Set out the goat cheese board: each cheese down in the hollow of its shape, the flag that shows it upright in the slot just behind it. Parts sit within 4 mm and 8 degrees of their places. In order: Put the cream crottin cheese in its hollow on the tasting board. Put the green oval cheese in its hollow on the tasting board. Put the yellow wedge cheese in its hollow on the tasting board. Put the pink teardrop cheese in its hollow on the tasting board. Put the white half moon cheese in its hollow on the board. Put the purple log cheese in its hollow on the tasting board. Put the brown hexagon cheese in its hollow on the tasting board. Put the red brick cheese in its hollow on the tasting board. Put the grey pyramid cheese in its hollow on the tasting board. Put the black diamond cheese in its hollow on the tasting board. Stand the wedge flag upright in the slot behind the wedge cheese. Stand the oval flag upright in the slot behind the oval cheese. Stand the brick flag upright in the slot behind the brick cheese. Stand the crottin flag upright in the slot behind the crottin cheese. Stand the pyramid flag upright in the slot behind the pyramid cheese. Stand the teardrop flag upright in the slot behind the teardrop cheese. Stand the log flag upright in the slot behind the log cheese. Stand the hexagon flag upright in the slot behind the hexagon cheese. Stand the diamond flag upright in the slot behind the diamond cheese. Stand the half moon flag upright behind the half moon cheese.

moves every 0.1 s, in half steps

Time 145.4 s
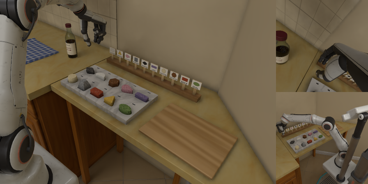C536 R441617523500600503560498580031t522540677i534591679m509592679r486557594l469556585e418544389

R584512505t500510500i500493500m500494500
R592514503501502498500t500503500i500496500m500495500
R596516504503502497500t500499500m500498500
R596514504503502497500t500502499i500496499m500496499r500501499l501500499
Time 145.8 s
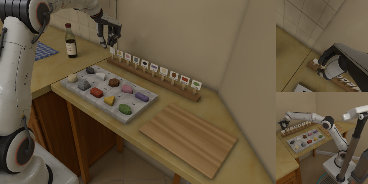C536 R462621525502600504561496579019t522545677i534586679m509586678r486557594l469556585e425547392

R590514504503502497500t500502500i500499500m500499500r500501500l501500500
R571510502
R548506500i500501500m500501500
R524500498
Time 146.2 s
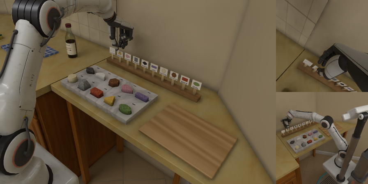C536 R476624526502600505561495579016t522548677i534585678m509585678r486557594l470556585e431550395

R506498499501500498500
hold
hold
R501514498
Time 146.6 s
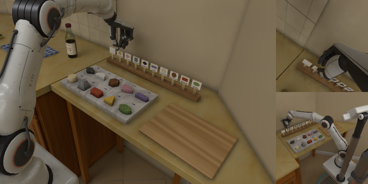C536 R476624526503600505561494579016t522547677i534585678m509585678r486557594l470556585e431550395

R501528498
R501534498
R502530500t500503500i500497500m500497500
R501522498t500505500i500495500m500495500
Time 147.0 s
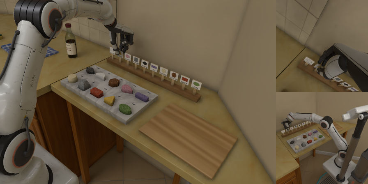C536 R476632527503600505561494579014t522549677i534583678m509584678r486557594l470556585e431551396

R501512498502502500500t500505500m500495500
Rt499505500i500495500m500495500
R500500498t499505500i500495500m500495500
R500498498t500505500i500495500m500495500
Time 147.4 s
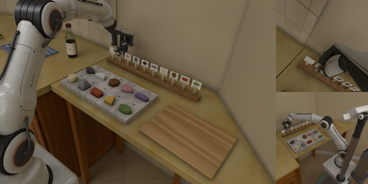C536 R476633527503600505562494578002t521554677i534577678m509578678r486557594l470556585e431551396

Rt500501500m500498500
Rt501504498i499498499m500499499r500500499l500500499
Rt501508497i499497499m500497498r500500496l500500496
Rt501511496i499497498m500496497
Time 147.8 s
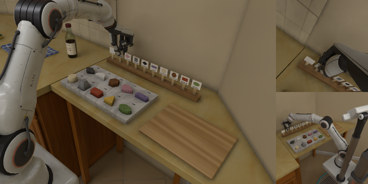C536 R476633527503600505562494578000t521555676i534577678m509577678r486557591l470556582e431551396

R501488496r500500496l501501496
R501476496t501510497i499495498m499495498r500500496l501501496
R501462496r499500496
R500456492r499501496l500501497
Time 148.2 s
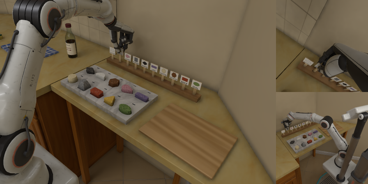C536 R476627526504600505562494578000t521556676i534576678m509577678r486557587l470557578e431550395

R502446468r500501496l500501497
R505442439
R507452414m500496498r500501496l500501497
R508472401500500500500
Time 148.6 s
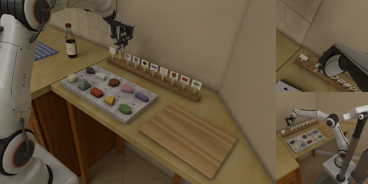C536 R477617512504600506562493578000t521555676i534576678m509577678r486558582l469558574e429542384

R507490397
R507496397r499502498l500501498
R508498395498500500500
R506500395
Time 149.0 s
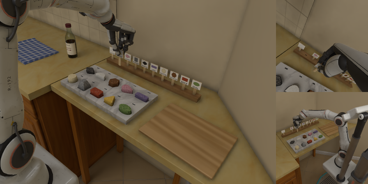C536 R478616490504600507562492578000t521555676i534576678m509577678r486560580l469560572e425532364

R507500393498500500500
R506500395
R506498395498500499500
R508500395
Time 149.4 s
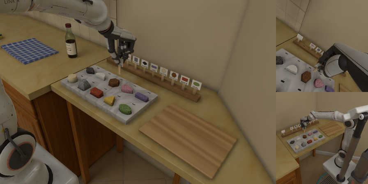C536 R480616467505600508562490578000t521555676i534576678m509577678r485560580l469560572e419528346

R508502395498500500500
R507508397
R505524408498500500500
R505540422
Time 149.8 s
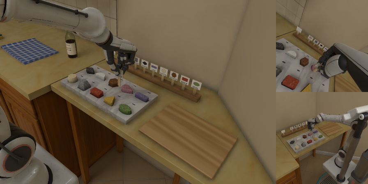C536 R481620447506599508562490578000t521555676i534576678m509577678r485560580l469560572e411528330

R505546453
R502538483
R500524498
hold
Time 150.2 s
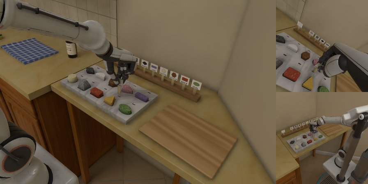C536 R481627443505600507562491578000t521555676i534576678m509577678r485560580l469560572e409529329

hold
hold
hold
R501504498502502500500
R499508496504502499500
